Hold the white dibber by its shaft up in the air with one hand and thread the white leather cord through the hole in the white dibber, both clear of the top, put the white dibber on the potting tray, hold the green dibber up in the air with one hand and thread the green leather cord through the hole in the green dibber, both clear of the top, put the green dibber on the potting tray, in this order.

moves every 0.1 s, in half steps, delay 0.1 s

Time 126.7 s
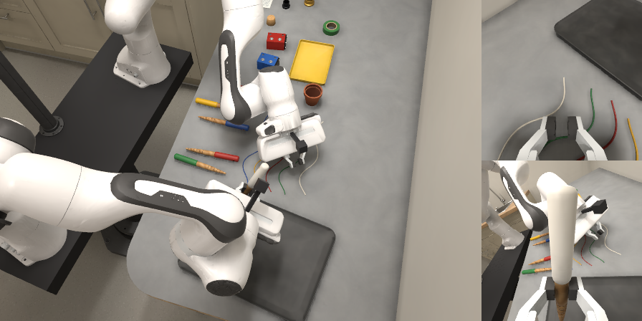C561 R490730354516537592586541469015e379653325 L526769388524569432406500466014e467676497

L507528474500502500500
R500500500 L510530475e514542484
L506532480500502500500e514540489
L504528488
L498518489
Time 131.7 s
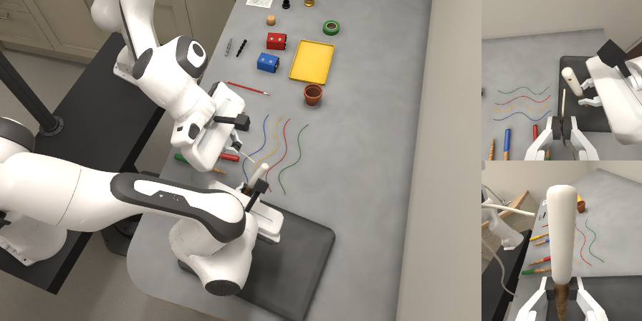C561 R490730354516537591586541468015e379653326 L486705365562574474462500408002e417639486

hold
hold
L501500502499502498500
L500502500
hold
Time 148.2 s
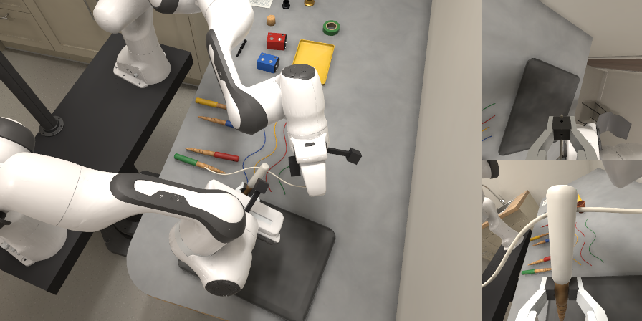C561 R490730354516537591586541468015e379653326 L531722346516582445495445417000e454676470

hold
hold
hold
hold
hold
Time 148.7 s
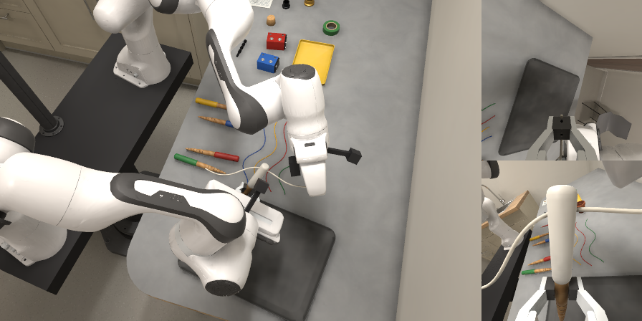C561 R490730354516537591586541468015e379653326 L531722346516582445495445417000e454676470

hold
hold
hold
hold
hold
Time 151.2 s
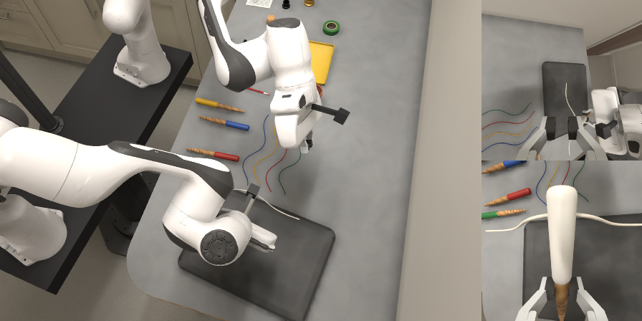C561 R484750337508589545589515457015e376649334 L526712370519578440453453425014e450655494

R492578484440488507500 L485588600505544466500
R495574492455490507500 L484588598504542465500
R500566496470494505500 L484582591503542463500
R499556498485498502500 L486572580503542463500e532536577
R500544500 L487556562501536468500e532542570
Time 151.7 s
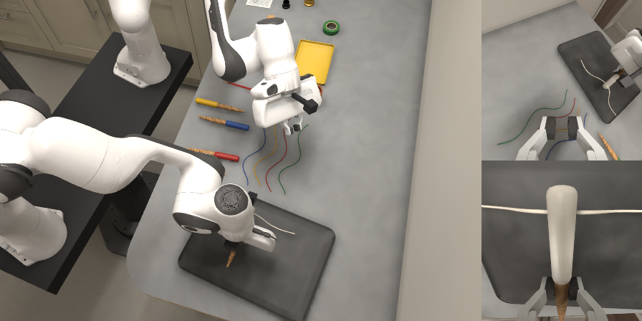C561 R483770333500600502592501462015e384654343 L521735397520573435415480451014e454657515

R500532500 L491544546501528476500e524538553
R500524500 L494528528501520483500e516528537
R500518500 L497514514
R500514500
R500508500 L499500498
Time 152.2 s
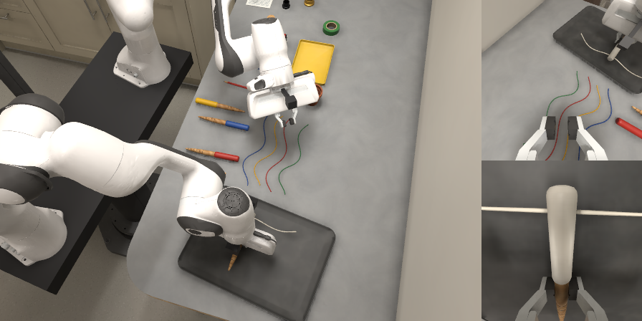C561 R483779333500600500592500462015e388658343 L519744408520570431404501472014e459664527

R500506500
hold
R500504500500500500517
hold
hold
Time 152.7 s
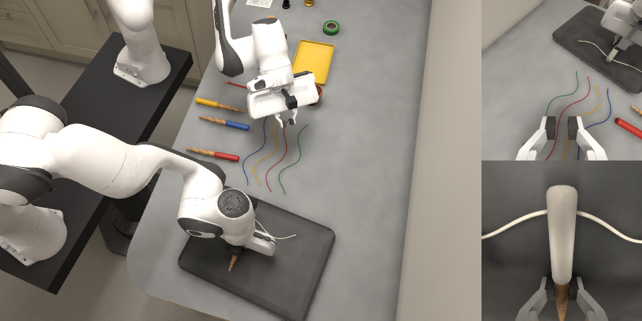C561 R483780333500600500592500462015e389659343 L519744408520570431404500472014e459664527

hold
hold
hold
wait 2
R500478500500500500503
R498454501500498500500
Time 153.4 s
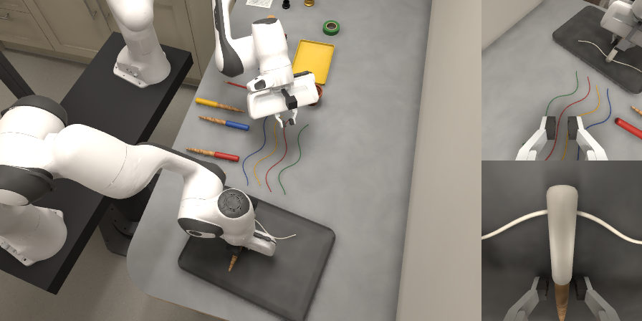C561 R482780333499600500592500462032e389659343 L519744408520570431404500472014e459664527

R499424503500486500500
R495412510500470500500
R486402530500452500500
R472408558500438500500
R461436584500434500500
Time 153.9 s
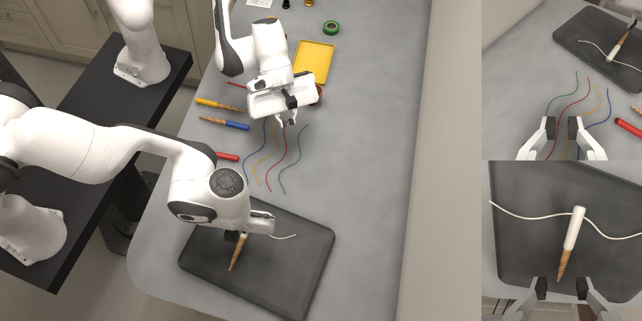C561 R480758338501600500599499489035e379650343 L519744408520570431404500472014e459664528

R451468602499434503500 L500500500
R449490610499432503500
R448498613501432502500
R447502614501434502500
R448506613500434500500
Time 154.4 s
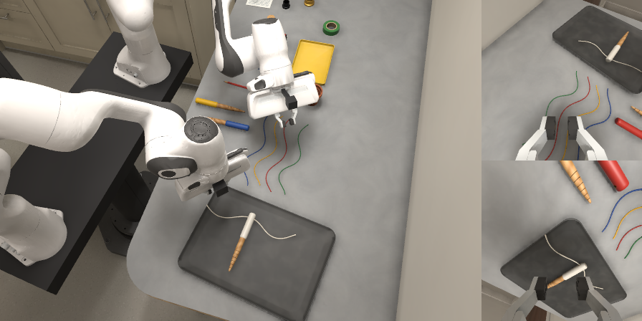C561 R466751366500600500585500552035e366641348 L519744408520570431404500472014e459664527

R448520609500434500500
R451536602501436502500
R461550581501448502500
R472556558500464500500
R482552535500482500500
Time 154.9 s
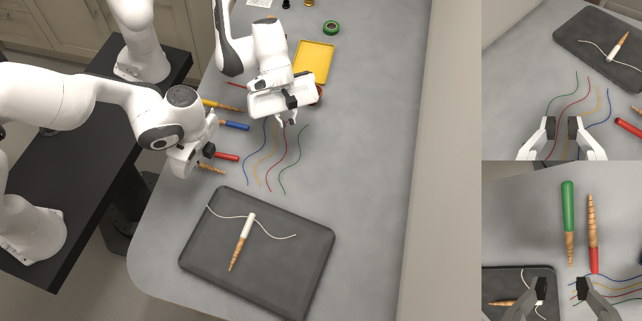C561 R453760392500600500543500590035e364641354 L519744408520570431404500472014e459664527

R491540523
R495520510
hold
R500498500
hold
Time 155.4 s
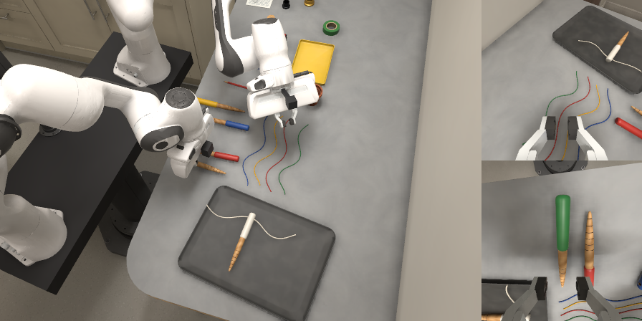C561 R451767397500600500539500592035e368643356 L519744408520570431404500472014e459664527

hold
hold
R502500499
R501500497
hold
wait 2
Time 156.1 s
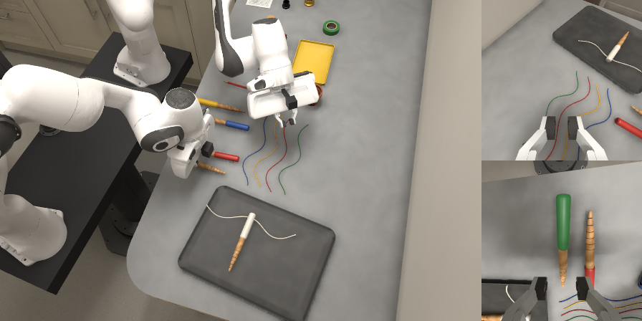C561 R451767396500600500539500592035e368643356 L519744408520570431404500472014e459664527

R500512500
R500526500
R500538500
R500542500
R500542500
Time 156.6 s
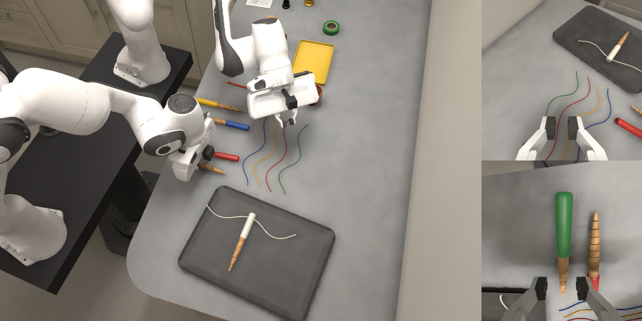C561 R451773396500600500539500592035e371645356 L519744408520570431404500472014e459664527

R500536500
R500526500
R498518501
R498512501
R500508500
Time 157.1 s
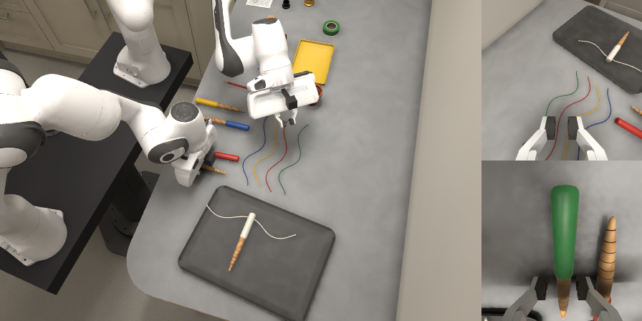C561 R451781396500600500539500592035e377649358 L519744408520570431404500472014e459664527

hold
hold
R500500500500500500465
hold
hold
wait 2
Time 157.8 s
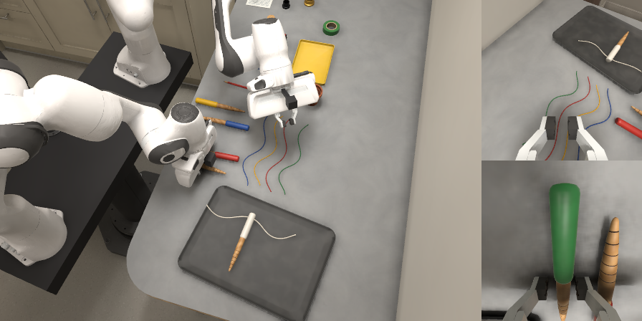C561 R451781396500600500539500592022e378650358 L519744408520570431404500472014e459664527

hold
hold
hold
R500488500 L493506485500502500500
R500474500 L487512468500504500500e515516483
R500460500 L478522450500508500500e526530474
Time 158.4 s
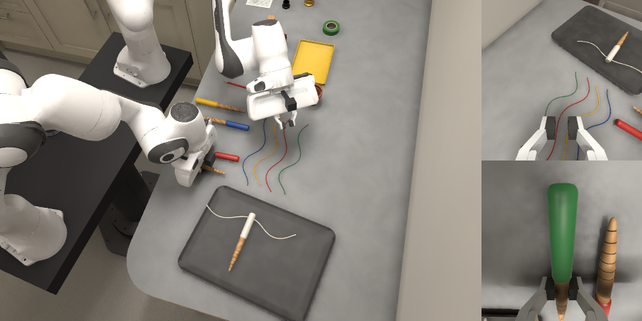C561 R451780396500600500539500592015e377649358 L518745405519570431404500473014e460664527

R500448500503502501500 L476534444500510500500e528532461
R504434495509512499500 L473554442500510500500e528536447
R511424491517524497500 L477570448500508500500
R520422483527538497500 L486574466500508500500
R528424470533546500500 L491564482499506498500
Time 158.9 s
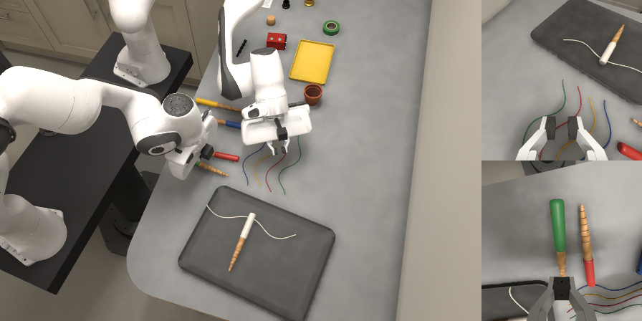C561 R453763395503600509550491586000e367642355 L512759391513570430402500482014e467674515

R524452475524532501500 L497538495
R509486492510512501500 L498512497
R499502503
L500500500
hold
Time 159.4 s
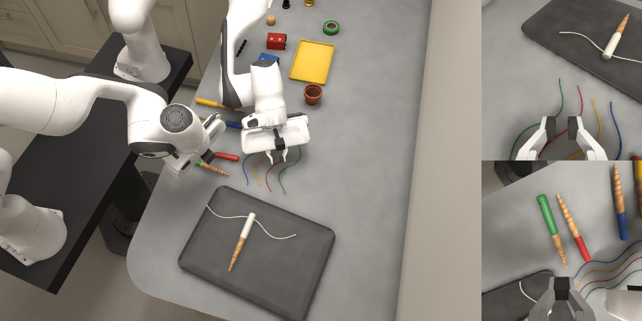C561 R456755391506597523566479572000e361639352 L511766389512570430401500483014e470679510

R500500500
R500504500498498501534 L500500500
R499514506493492500500
R496528512486482500500
R492542517477472501500
R491550520473466503500
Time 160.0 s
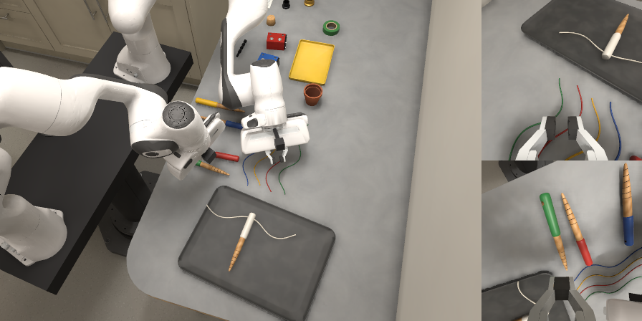C561 R456758393504598517561484578000e364640352 L511766389512570430401500483014e470678510

R492542517478470502500
R496528509485480502500
R498512504491490501500
hold
hold
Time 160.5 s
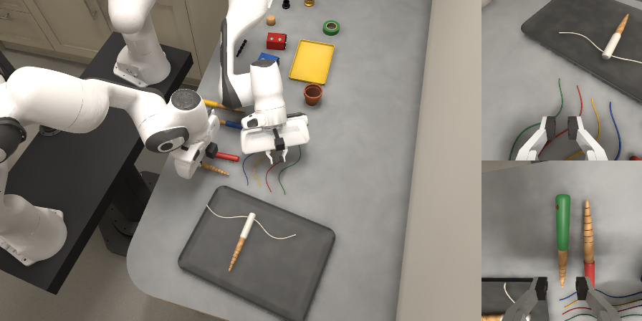C561 R454767396500600500541500591034e370645356 L511766389512570430401500483014e470678510

R501500502
R499502503500500500466
R490506506
R480510510
R474514514
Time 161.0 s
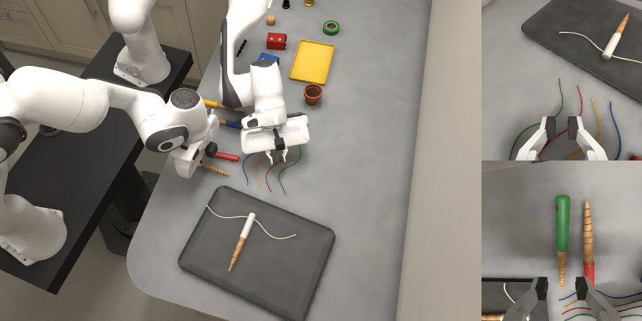C561 R454768396500600499541500591024e370645356 L511766389512570430401500483014e470679510

R471516518
R471518518
R475518513
R482520509503500501500
R490522506
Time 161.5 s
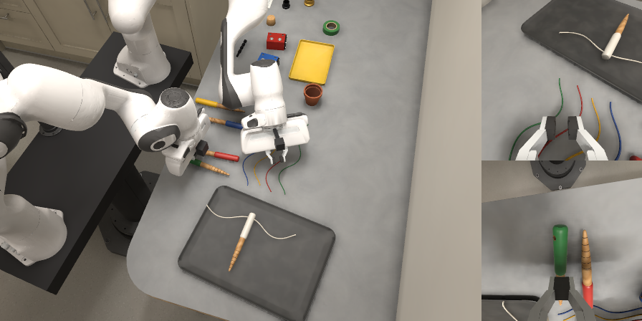C561 R446772401500600499541500591000e370644358 L511766389512570430401500483014e470679510

R495520503
R498516501
R499512498
R500510500
R499504498
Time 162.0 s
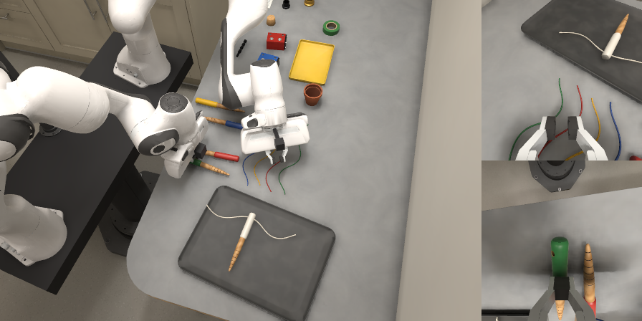C561 R445777401500600501541500591000e372646358 L511766389512570430401500483014e470678510

R497504495
R495504492
R495504492
R495504492
R495504492
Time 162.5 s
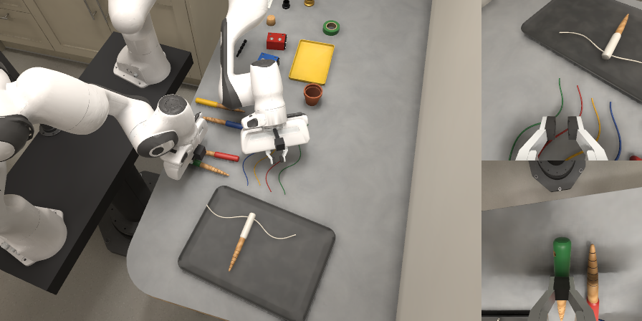C561 R444777400500600501541499591000e372646358 L511766389512570430401500483014e470679510

R496504493
R497504495
hold
hold
R499500498
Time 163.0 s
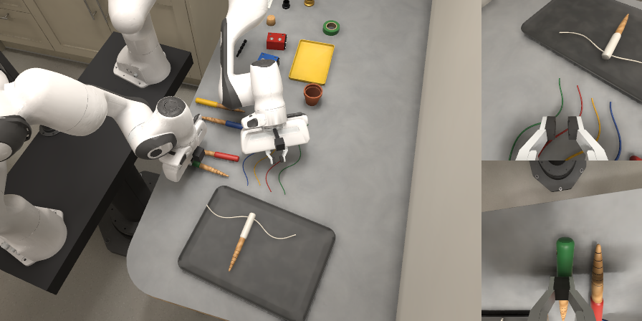C561 R443777399500600501541499591000e371645358 L511766389512570430401500483014e470679510

R499496498
R500486500
R504474500
R517468494
R530468488500500500534
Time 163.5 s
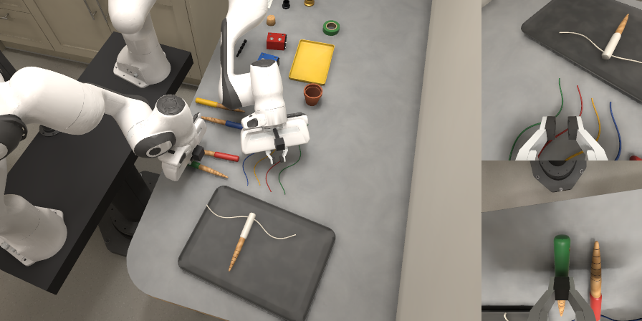C561 R444774399500600501541499591000e369644357 L511766389512570430401500483014e470679510

R535474485
R536480486
R530488488
R521492492
R510494496
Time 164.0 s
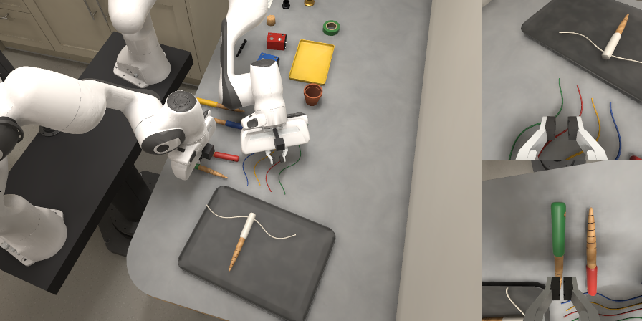C561 R452768395500600501541500591015e369644355 L511766389512570430401500483014e470678510

hold
hold
hold
hold
R501512497
R500526496500502500500
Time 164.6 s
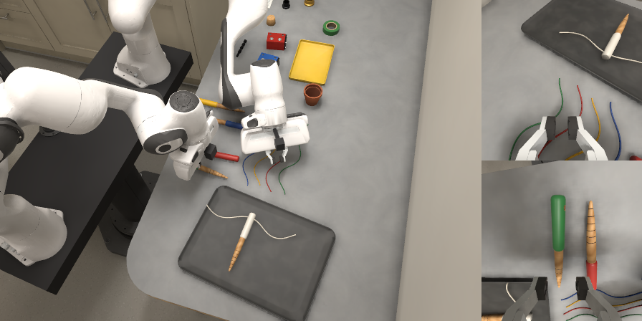C561 R454767395500600501541499591034e370644355 L511766389512570430401500483014e470679510

R497540495
R497542495
R498542497
R499536498
R498526501499500498500
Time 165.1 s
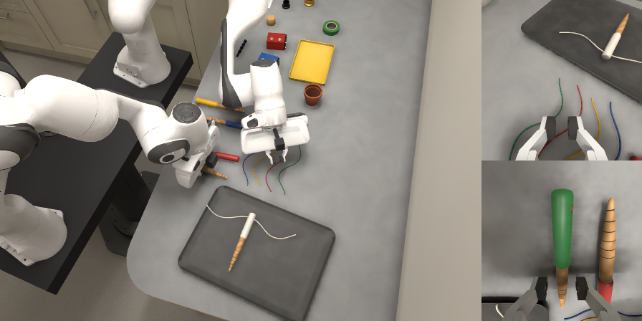C561 R453778393500600501542500591034e375648356 L511766389512570430401500483014e470678510

R500518500
R500510500
R500508500
R500504500
hold
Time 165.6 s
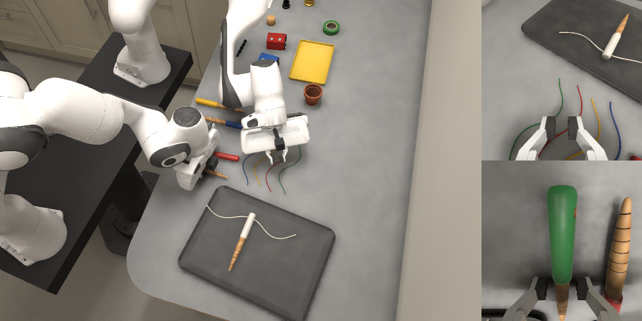C561 R453782394500600500542500591034e378650357 L511766389512570430401500483014e470679510

R500500500500500500466
R500500500
hold
hold
hold
hold
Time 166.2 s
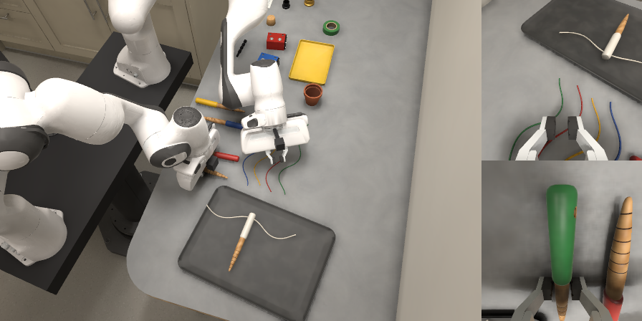C561 R453782394500600500542500591015e378650357 L511766389512570430401500483014e470679510

hold
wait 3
R500486500 L499512498
R500472500 L499524498
R500456500 L499520498
R502444499501502502500
